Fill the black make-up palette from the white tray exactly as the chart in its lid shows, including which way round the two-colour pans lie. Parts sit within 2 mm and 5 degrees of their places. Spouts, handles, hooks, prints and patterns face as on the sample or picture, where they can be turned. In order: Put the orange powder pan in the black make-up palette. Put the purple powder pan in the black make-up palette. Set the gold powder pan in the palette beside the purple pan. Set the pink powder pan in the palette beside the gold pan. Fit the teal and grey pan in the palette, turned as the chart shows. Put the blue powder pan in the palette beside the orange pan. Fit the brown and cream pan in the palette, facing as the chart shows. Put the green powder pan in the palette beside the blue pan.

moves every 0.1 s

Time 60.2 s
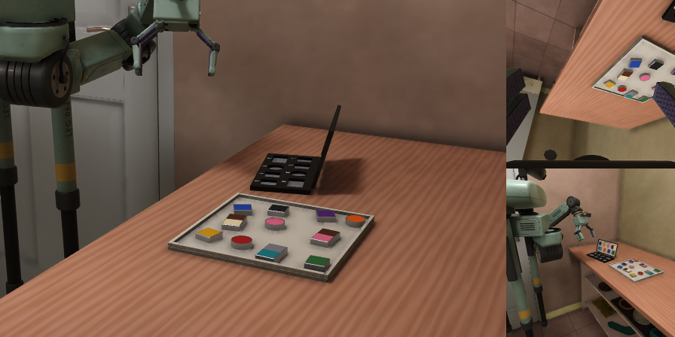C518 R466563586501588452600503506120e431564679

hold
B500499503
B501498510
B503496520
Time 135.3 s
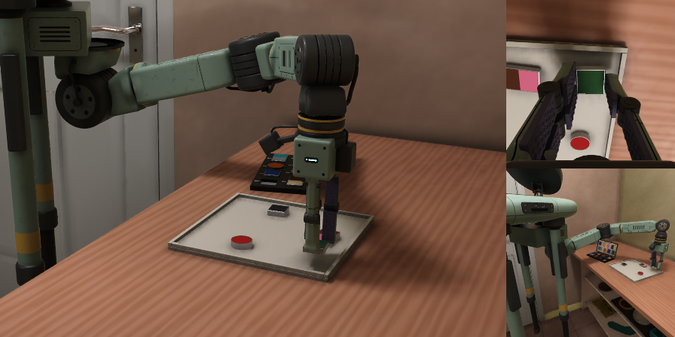C518 R524602494501600500464500407029e504555582

R492484543500498501500
R491488551500497501500
R490490554501497501500
R490492553501497501500
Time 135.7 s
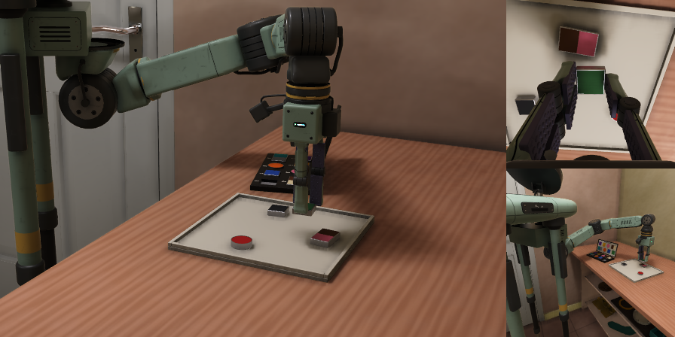C518 R521594516502600499469499405029e507550605

R490494554501496501500
R490497555501496501500
R490499555501496501500
R490500554501497501500
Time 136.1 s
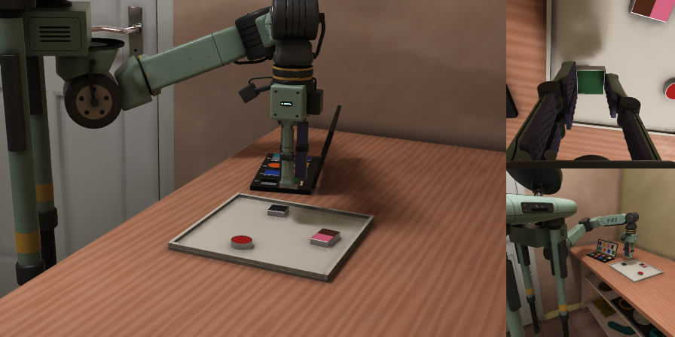C518 R517593540502600499474499403029e506549629

R490501554500497501500
R491504554500496501500
R491506554501496501500
R491510551501497501500
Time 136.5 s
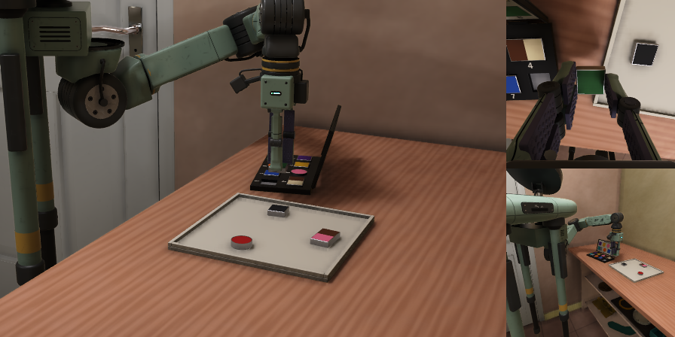C518 R513594564502600499480499402029e499552652

R492513545501498501500
R494517535
R496518523500499500500
R498516513
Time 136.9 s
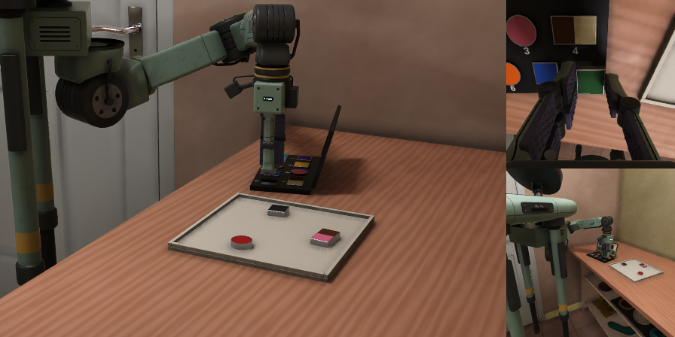C518 R510601579501600499482499402029e491558667

R499512506
R500507501
hold
hold
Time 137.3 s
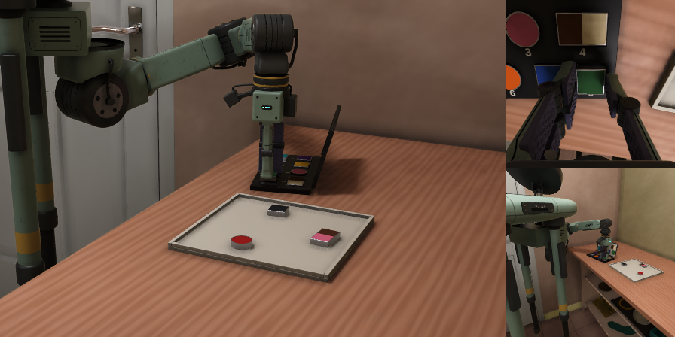C518 R510604581501600499482500402029e491560668

hold
R500502500
R500504499501500501500
R500505499
R500505500
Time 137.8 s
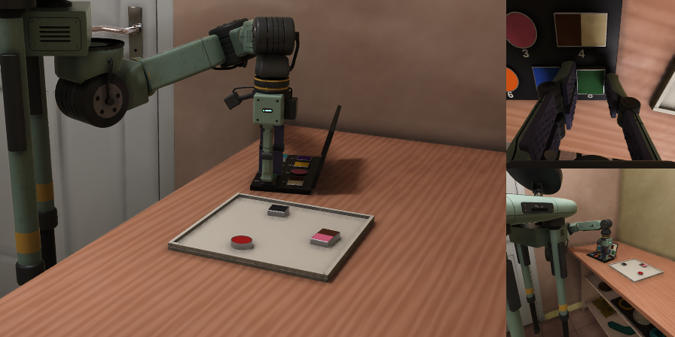C518 R510606581500600500482500402029e491560667

R500505500
R500504500
R500503500
hold
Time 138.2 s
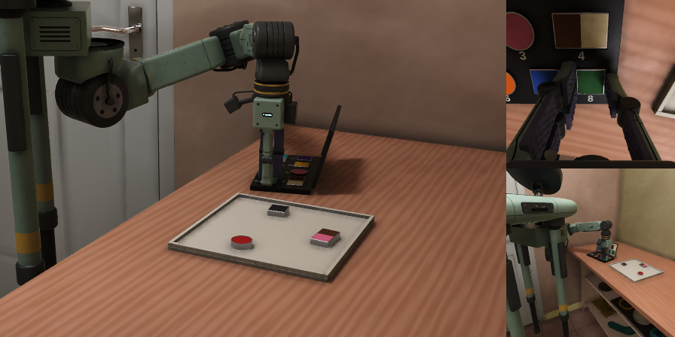C518 R510608581501600500482500402029e491561668

hold
R500501500500500500510
R500501500500500500506
hold
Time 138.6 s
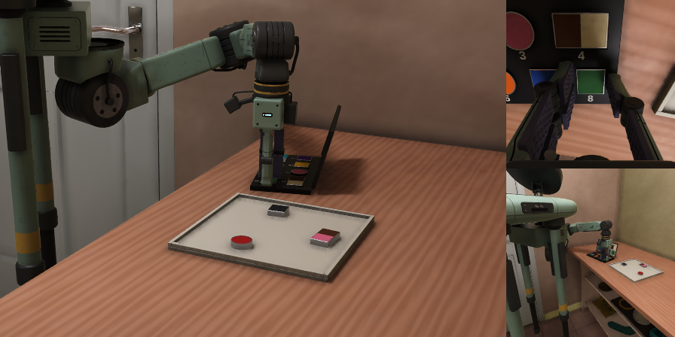C518 R510608581500600500482500402034e491561668

hold
hold
hold
R500499500
R500493500
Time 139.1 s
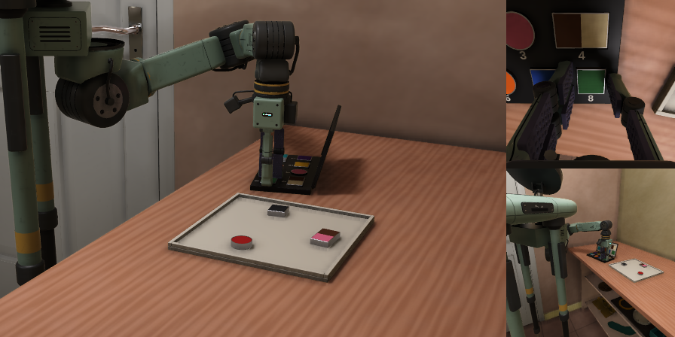C518 R510607581500600500482500402035e491561668

R500486501500500499500
R498477507499500494500
R497471514498500489540
R496471521497500485540
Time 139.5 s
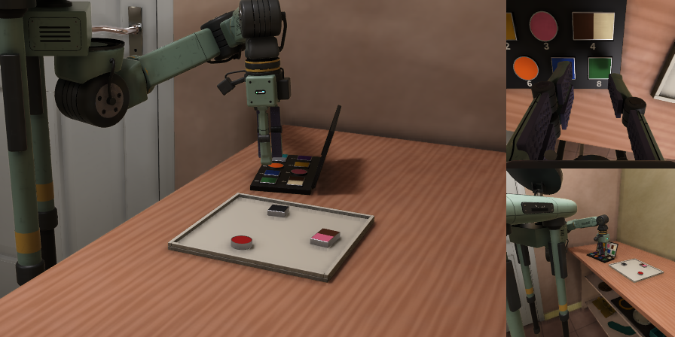C518 R509596585512599498482500402040e487557671

R496477525497500483540
R495482526498499483540
R495485525498499486540
R495488522498500489540
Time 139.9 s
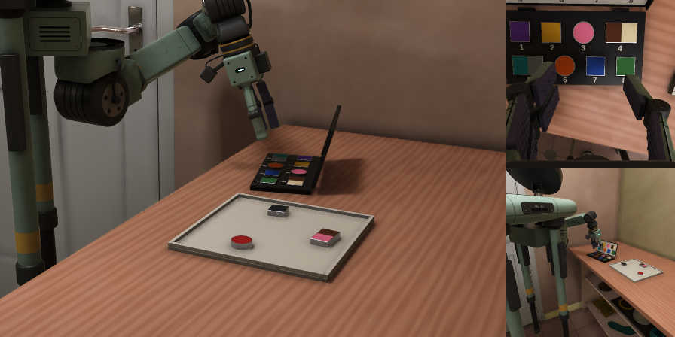C518 R507588596535593494483500402073e473557684

R496490520499500492540
R497493515500500496540
R498496509500500500534
hold
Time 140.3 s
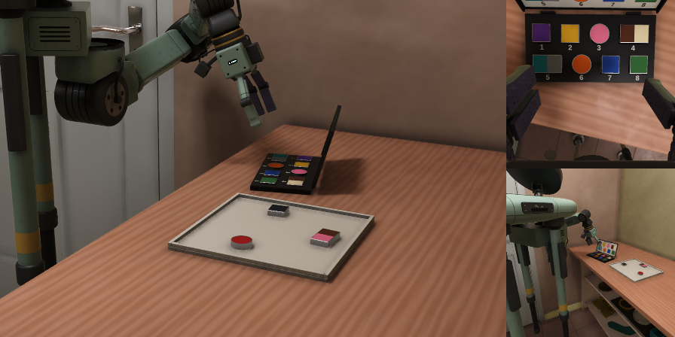C518 R506586602540591493483500402108e465561690

R500499501
R500500500
hold
hold
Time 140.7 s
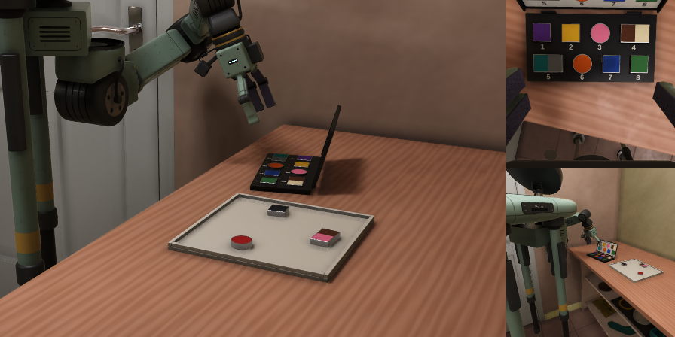C518 R506586602540591493483500402120e465561690

hold
hold
hold
hold
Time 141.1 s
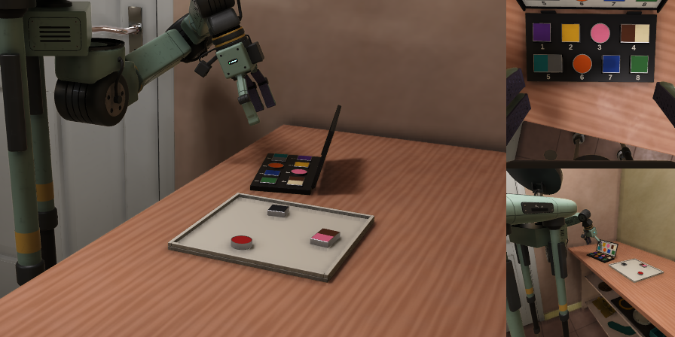C518 R506586602540591493483500402120e465561690

hold
hold
hold
hold
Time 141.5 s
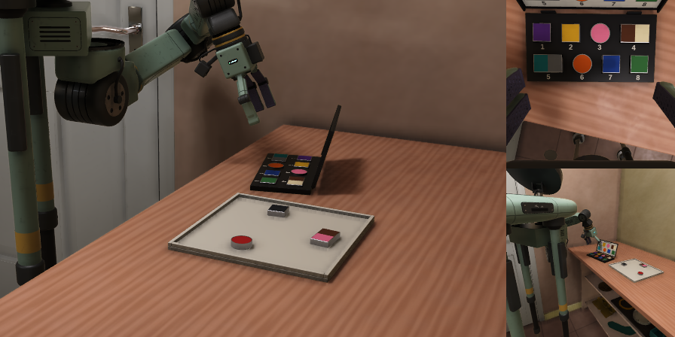C518 R506586602540591493483500402120e465561690

done
